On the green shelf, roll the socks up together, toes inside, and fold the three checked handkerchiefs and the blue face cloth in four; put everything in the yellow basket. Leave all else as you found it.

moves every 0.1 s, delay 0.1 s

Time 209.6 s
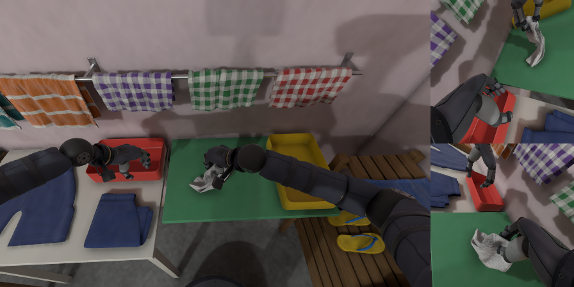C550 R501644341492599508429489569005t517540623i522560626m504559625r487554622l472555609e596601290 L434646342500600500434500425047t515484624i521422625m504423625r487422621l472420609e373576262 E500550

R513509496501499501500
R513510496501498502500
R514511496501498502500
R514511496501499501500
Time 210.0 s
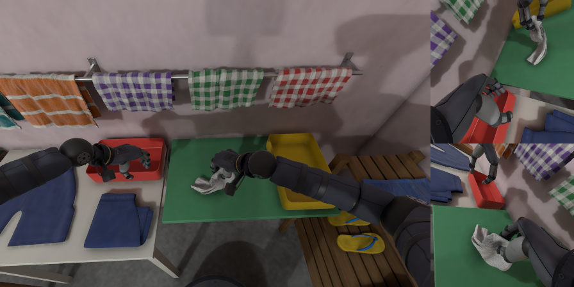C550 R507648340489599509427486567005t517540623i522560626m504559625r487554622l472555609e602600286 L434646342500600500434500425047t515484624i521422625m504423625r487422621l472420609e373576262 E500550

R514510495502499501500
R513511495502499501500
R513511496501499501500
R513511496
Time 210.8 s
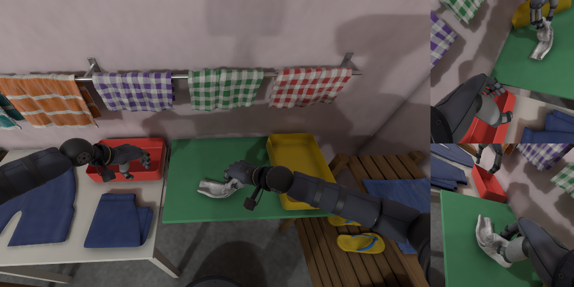C550 R518658336487599511426483566005t517540623i522560626m504559625r487554622l472555609e611600277 L434646342500600500434500425047t515484624i521422625m504423625r487422621l472420609e373576262 E500550

R512511495
R512512495
R512512495
R512511495
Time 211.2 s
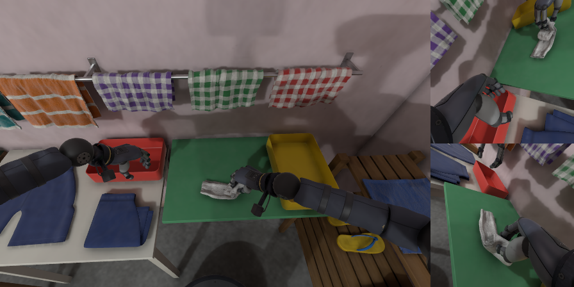C550 R524663334488599512426483566005t517540623i522560626m504559625r487554622l472555609e614600273 L434646342500600500434500425047t515484624i521422625m504423625r487422621l472420609e373576262 E500550

R510509496
R507506497
R503503499
R501501500
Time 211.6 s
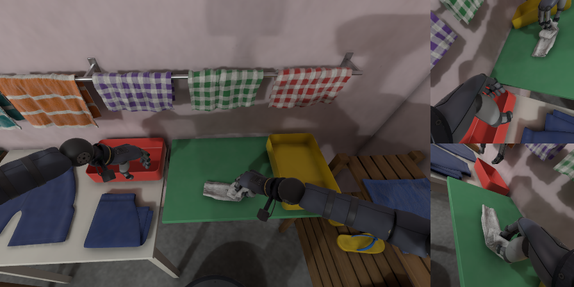C550 R528667332488599512426483566005t517540623i522560626m504559625r487554622l472555609e616599271 L434646342500600500434500425047t515484624i521422625m504423625r487422621l472420609e373576262 E500550

hold
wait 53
R499498500500499500500
R498495500499497499500
R498492501498496498500
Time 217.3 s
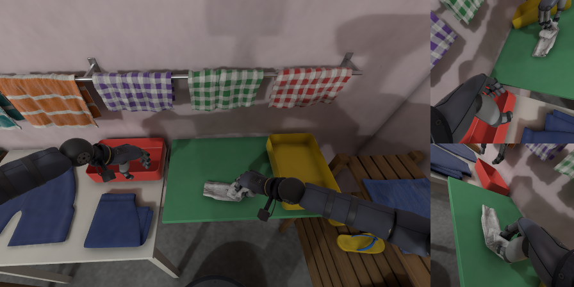C550 R527666332488599511426483565005t517540623i522560626m504559625r487554622l472555609e616599271 L434646342500600500434500425047t515484624i521422625m504423625r487422621l472420609e373576262 E500550

R497490502498496498500
R496490502498496497500
R495491502497495497500
R494491503496494495500
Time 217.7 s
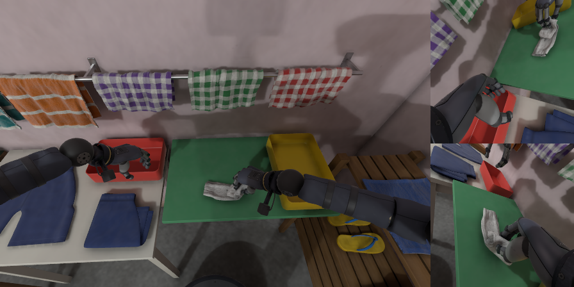C550 R526662333491599507421488560005t517540623i522560626m504559625r487554622l472555609e616595276 L434646342500600500434500425047t515484624i521422625m504423625r487422621l472420609e373576262 E500550

R493492503495493493500e492487523
R492492503495493493500e490488524
R492492504495493493500 L499500500
R493494502496494494500
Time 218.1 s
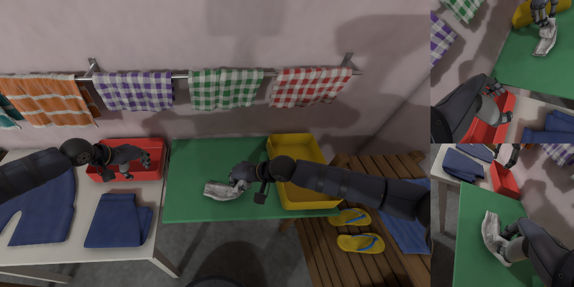C550 R523659334500600500415500552005t517540623i522560626m504559625r487554622l473555609e613590285 L434646342500600500434500425047t515484624i521422625m504423625r487422621l472420609e373576262 E500550

R495496501497496496500r500499500
R498498500
hold
hold
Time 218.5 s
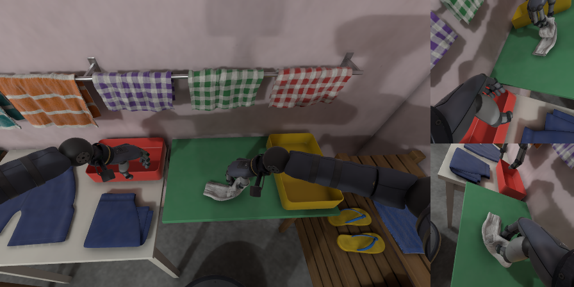C550 R522657334506600496412507548005t517540623i522560626m504559625r487553622l473555609e609588290 L434646342500600500434500425047t515484624i521422625m504423625r487422621l472420609e373576262 E500550

R500500500
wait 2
R502502499501501501500
R504505499502502502500m500495498
R507508498502503503500
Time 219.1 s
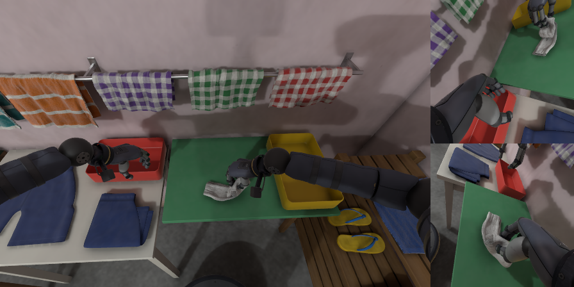C550 R522658334505600497413505549005t517540623i522560626m504559625r487553622l472555609e610588289 L434646342500600500434500425047t515484624i521422625m504423625r487422621l472420609e373576262 E500550

R509510498503504504500
R510511498503504504500
R509511498503504504500
R508510498503504504500
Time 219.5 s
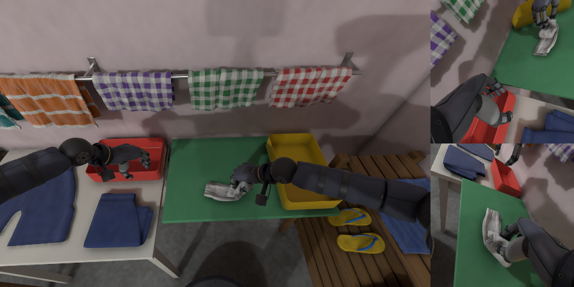C550 R526662334499600501416498554005t517540623i522560626m504559625r487553622l472555609e613590284 L434646342500600500434500425047t515484624i521422625m504423625r487422621l472420609e373576262 E500550

R507508498503503504500t500513495
R505505499t500510497i499490497m500496499
Rt499509497i499491497m500497499
Rt499505498i499493497m500498499r500502500l500502500
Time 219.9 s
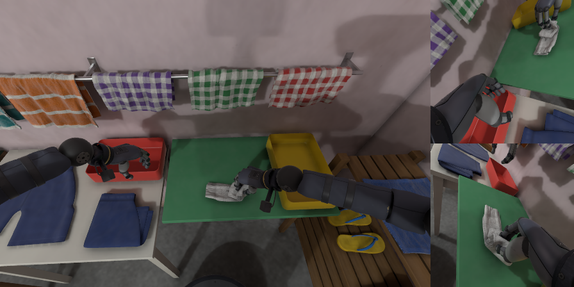C550 R528665333494600504418493557005t517539623i521560626m504559625r487553622l472555609e616592280 L434646342500600500434500425047t515484624i521422625m504423625r487422621l472420609e373576262 E500550

Rt499499500i499498498m500500499r500505500l500505500 L500500500
Rt499495501i500501499m500501500r500508499l500507500
Rt499492501i500504500m500504500r500508499l500507500
Rt499492501i500504500m500505500r500506500l500506500
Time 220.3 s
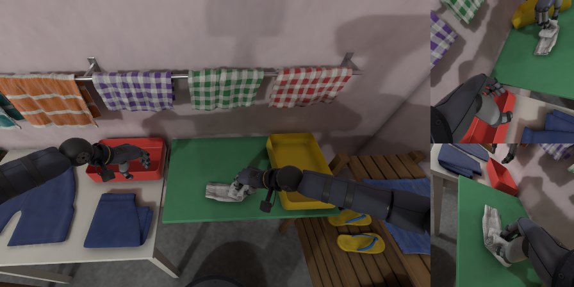C550 R528665333495600504418493557010t516535624i521560625m504560625r487559621l472561609e616592280 L434646342500600500434500425047t515484624i521422625m504423625r487422621l472420609e373576262 E500550

Rm500503500
R500500500t500499500
Rt500498500i500503500m500502500r500504500l500504500
hold
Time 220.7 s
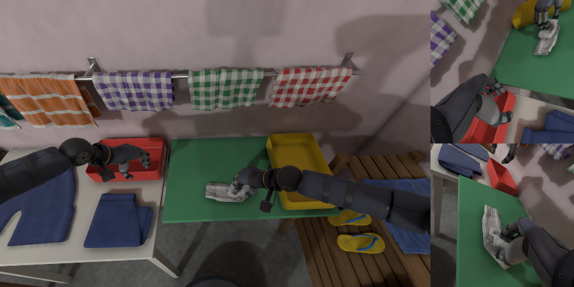C550 R528665333495600504418493557020t515529624i521564625m504564625r487563622l472566609e616592280 L434646342500600500434500425047t515484624i521422625m504423625r487422621l472420609e373576262 E500550

Rm500502500
R501501500
Rt500497500i500503500m500503500r500502500l500503500
hold
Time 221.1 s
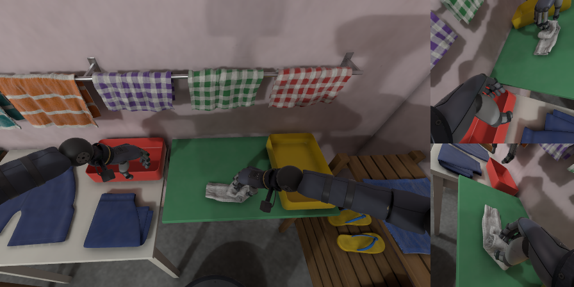C550 R528666333495600504418493556024t515527624i521566625m504566625r487567622l472569609e616592280 L434646342500600500434500425047t515484624i521422625m504423625r487422621l472420609e373576262 E500550

Ri500502500
hold
Rt500497500i500503500m500503500r500504500l500503500
hold
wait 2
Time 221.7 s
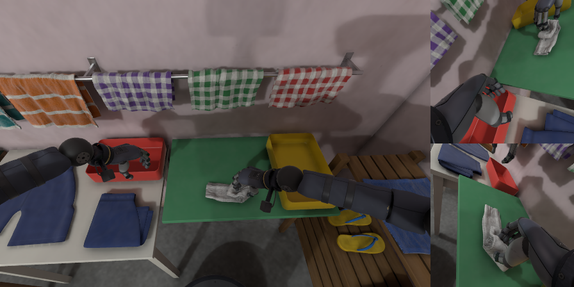C550 R528666333495600504418493557033t515523624i521571625m504571625r487572622l472573609e616592280 L434646342500600500434500425047t515484624i521422625m504423625r487422621l472420609e373576262 E500550

Rt500498500i500502500m500502500r500502500l500502500
R501497499
R501494499
R501489500499500499500
R502486500
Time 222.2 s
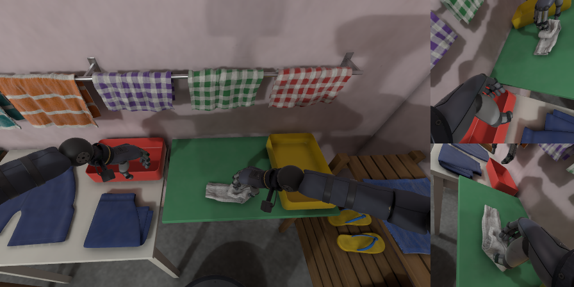C550 R529664333495600504418493557037t515521624i521573625m504573625r487574622l472576609e616592279 L434646342500600500434500425047t515484624i521422625m504423625r487422621l472420609e373576262 E500550

R502484499499500499500
R502484499499500499500
R502484499
R503484498499500499500
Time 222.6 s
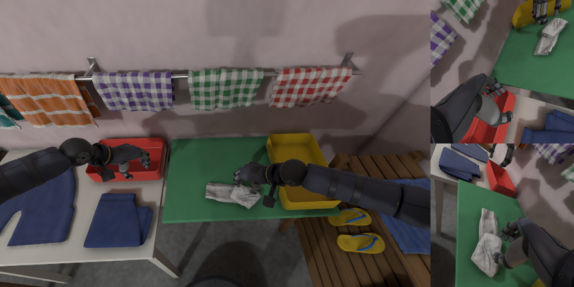C550 R529658333496600503418495557037t515521624i521574625m504573625r487574622l472576609e618588280 L434646342500600500434500425047t515484624i521422625m504423625r487422621l472420609e373576262 E500550

R510485497499499498500
R518486496
R522487495499498499500
R523486495499498499500
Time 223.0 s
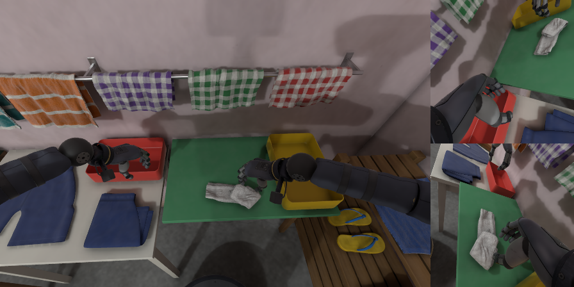C550 R534651332498600502417497556037t515521624i521574625m504573625r487574622l472576609e622584278 L434646342500600500434500425047t515484624i521422625m504423625r487422621l472420609e373576262 E500550

R523487494499498499500
R522488495499498499500
R518490496
R513493497499499499500
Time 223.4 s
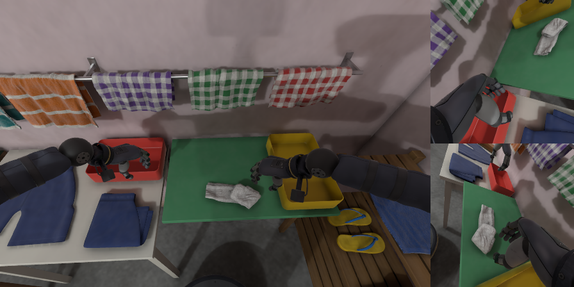C550 R544645329500600501415499553037t515521624i521574625m504573625r487574622l472576609e628576273 L434646342500600500434500425047t515484624i521422625m504423625r487422621l472420609e373576262 E500550

R506496498
hold
R500500500
hold
L501500499t500499500r500501500
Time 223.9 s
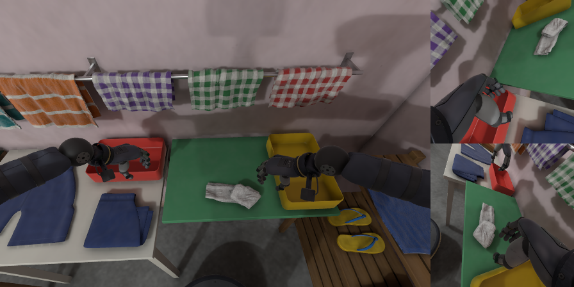C550 R548643328500600500415500553037t515521624i521574625m504573625r487574622l472576609e630574271 L434646342500600500434500425047t515484624i521422625m504423625r487422621l472420609e373576262 E500550

L506501499500503500500i500501500
L512502498500507499500l500501500
L519503498500511499500t500495500i500503500m500502500
L525503498501514499500t499500500i501500500m500501500r500501500l500502500
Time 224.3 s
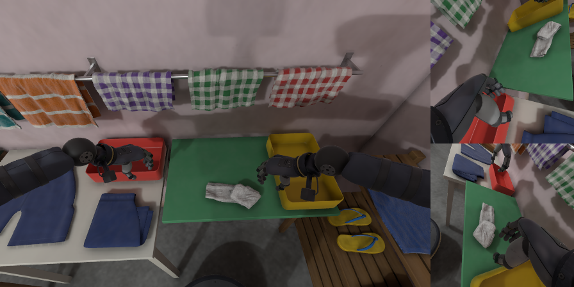C550 R548643329500600500415500553037t515521624i521574625m504573625r487574622l472576609e630574271 L438646341501600500429501430045t516483624i521423625m504423625r487423621l472420609e374577263 E500550

L527503497501514498500t500495500i500502500m500502500e509506514
L528504496501514498500t499500500i500501500m500501500r500502500l500502500
L527504497501515498500t500495500i500503500
L527504497501515499500t499500500i500501500r500502500
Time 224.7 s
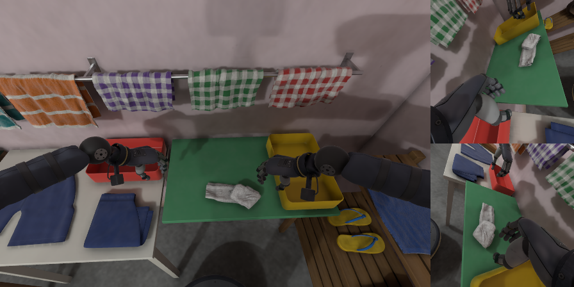C550 R548643329500600500415500553037t515521624i521574625m504573625r487574622l472576609e630574271 L450648340503600501415503447040t515480624i521425625m504425625r487424621l472422609e378580269 E500550

L527504497500515499500t500501500m500501500l500501500
L527505497500515498500t500501500m500500501l500501500
L526505497501514498500i500501500m500502500
L525506497501513499500
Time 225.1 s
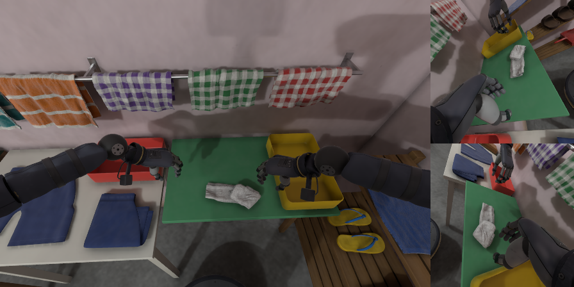C550 R548643328500600500415500553037t515521624i521574625m504573625r487574622l472576609e630574271 L462650339506600501405506469039t515480624i521426625m504425626r487426621l472424609e384585275 E500550

L525508497501511498500
L525509497500509498500
L524510497500508498500
L523511498500508498500
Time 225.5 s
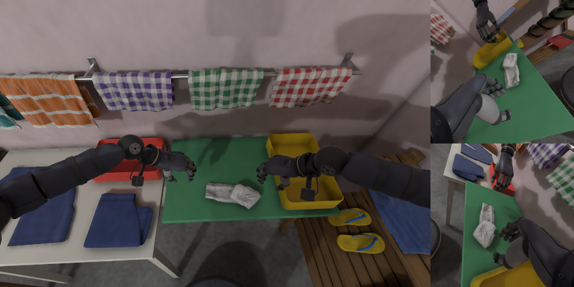C550 R548643329500600500415500553037t515521624i521574625m504573625r487574622l472576609e630574271 L474654338508600501402508485038t515480624i521427625m504427625r487426621l472424609e391590281 E500550

L523512498500508499500
L523512498500508499500
L523511497500508498500e519507511
L523511497500508498500
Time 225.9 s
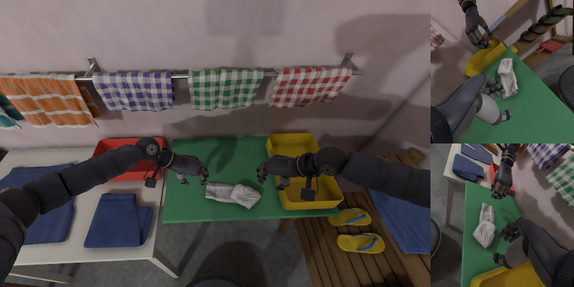C550 R548643329500600500415500553037t515521624i521574625m504573625r487574622l472576609e630574271 L484659337511599499401511497038t515480624i521427625m504427625r487426621l472424609e399595285 E500550

L522511498501508498500
L521511498500508498500
L517511499500507499500
L513511499500505499500
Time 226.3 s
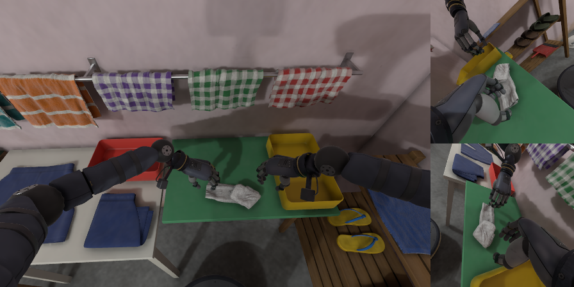C550 R548643329500600500415500553037t515521624i521574625m504573625r487574622l472576609e630574271 L494664336513599498401514510038t515480624i521427625m504427625r487426621l472424609e408599289 E500550

L509510499500503499500
L505509499
L502509499
L500509500
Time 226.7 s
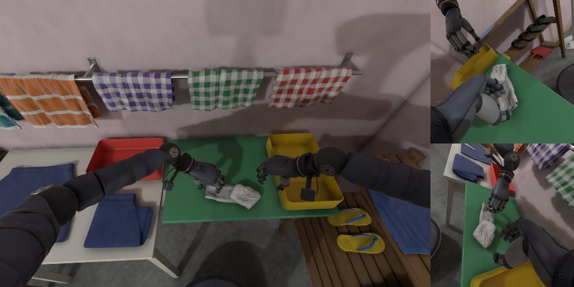C550 R548643328500600500415500553037t515521624i521574625m504573625r487574622l472576609e630574271 L497669336514599497402514514038t515480624i521427625m504427625r487426621l472424609e414602291 E500550

L500507500
L500505500
L500503500
hold
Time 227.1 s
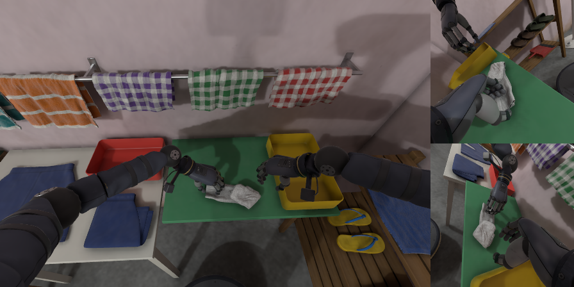C550 R548643328500600500415500553037t515521624i521574625m504573625r487574622l472576609e630574271 L497672336514599497402514513038t515480624i521427625m504427625r487426621l472424609e415603290 E500550

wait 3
L500501500
L500502500
hold
hold
L500502500
hold
hold
Lt500497500i500502500m500501500r500507500l500507500
L501503499t500492498i500504499m500502499
L502503499500500499500t501483497i500508499m500504499
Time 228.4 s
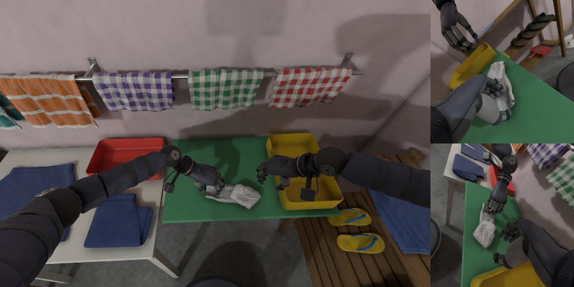C550 R548643329500600500415500553037t515521624i521574625m504573625r487574622l472576609e630574272 L497672336514599498402514513037t515479624i521428625m504427625r487427621l472425609e416603290 E500550

L502502499500500498500t502477493i499511497m500507498
Lt502477492i499513497m500508498r500502500l500502500
L501501500t501487496m500507499r500504500l500504500
L501502500500500499500t500496500i500505500r500504500l500504500
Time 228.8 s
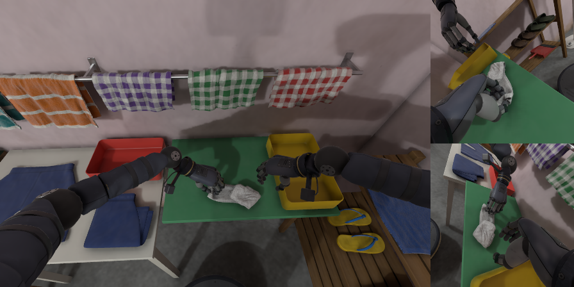C550 R548643328500600500415500553037t515521624i521574625m504573625r487574622l472576609e630574271 L498673336515599498402516513006t517457619i520439623m504434623r487433621l472431609e416604290 E500550

L502501500500500498500t499502502i500502500m500501501r500504500l500504500
L502501500500499498500t499506503i500501500r500504500l500504500
L502502499500499498500t499507503i500500501m500500501r500504500l500504500
L501502499500500498500
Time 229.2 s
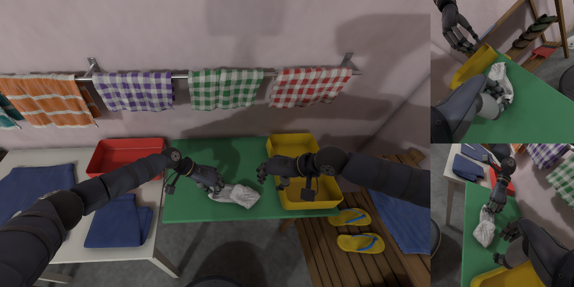C550 R548643329500600500415500553037t515521624i521574625m504573625r487574622l472576609e630574271 L499673336518598498402518513004t516457620i520440623m504437624r487438621l472436609e417605289 E500550

L501502499500501498500t500505502r500502500
L501502500499500498500t500499500i500502499m500502500r500502500l500502500
L501502500499500497500
L501503499500500497500t501493498i500505499m500503500
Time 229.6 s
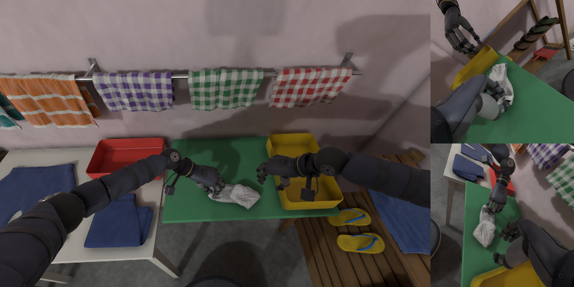C550 R548643329500600500415500553037t515521624i521574625m504573625r487574622l472576609e630574272 L500673336521598498403521513006t516460622i520441624m504438624r487441621l472439609e417606289 E500550

L501502499500500497500t501491497i500506498m500503499
L501502499499500496500t502484493i500510496m500505498r500501500
L502502500499500496500t502483492i500511496m500505498l500501500
L502502500499500496500t503479489i499514494m500506498r500501500
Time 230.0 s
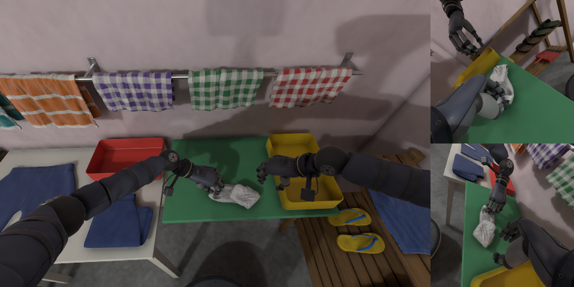C550 R548643329500600500415500553037t515521624i521574625m504573625r487574622l472576609e630574272 L500673336526596497404526512000t516457621i521442624m504441623r487442621l472440609e417607287 E500550

L501502499499500497500i499515495r500501500l500502500
L501502499500500498500t503478489i499516494m500505498r500501500
L501502499500500498500i500517493m501505498r500502500
L501502499500501498500t503477488i499518493m501506498l500502500
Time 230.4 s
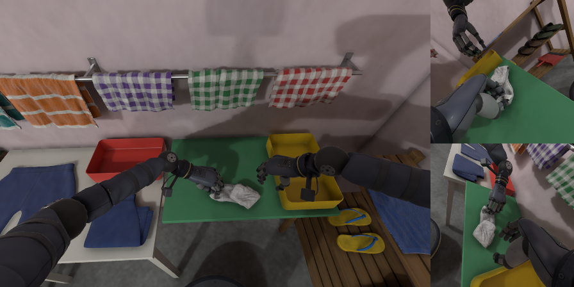C550 R548643329500600500415500553037t515521624i521574625m504573625r487574622l472576609e630574271 L501673336531595496406531512000t516455620i521441624m504444623r487444621l472442609e418609286 E500550

L501503500500501498500r500502500
L501503500499500499500t503477488i499519493m500507498
hold
L501503499500500500500i500520492r500501500l500501500
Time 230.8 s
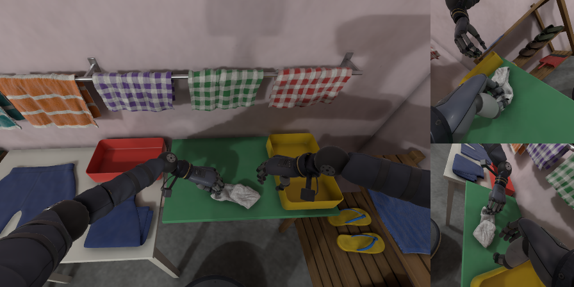C550 R548643329500600500415500553037t515521624i521574625m504573625r487574622l472576609e630574272 L501674336534594496407534512000t515454620i520441625m504444623r487446621l472444609e419609286 E500550

L500503499t503476487m500508497r500502500l500502500
Li498520492
L500503499
Lm501508497
Lt504475487i500521492
hold
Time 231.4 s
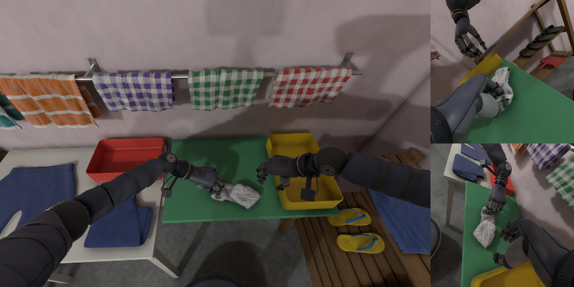C550 R548643329500600500415500553037t515521624i521574625m504573625r487574622l472576609e630574272 L502673336534594496407535512000t515454621i520441625m503445624r487448621l472446609e419609286 E500550

Lt504475486i499521491r500501500l500501500
Lt503475486i497522491m501509496r500502500
L500502499500500502500
L500499500500500503500
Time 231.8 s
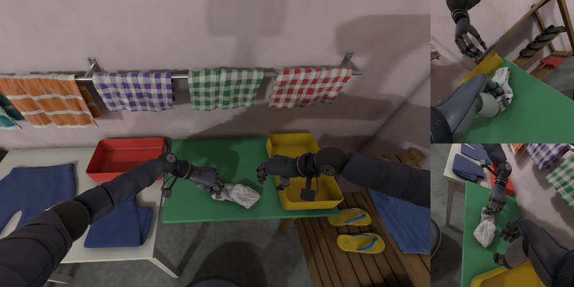C550 R548643329500600500415500553037t515521624i521574625m504573625r487574622l472576609e630574272 L502673336534594496407535512000t515454621i518440626m504445624r487448621l472447609e419609285 E500550

L500495500500500505500
L501489500501500508500t504474486l500501500
L502485500501500509500
L502485499501500508500
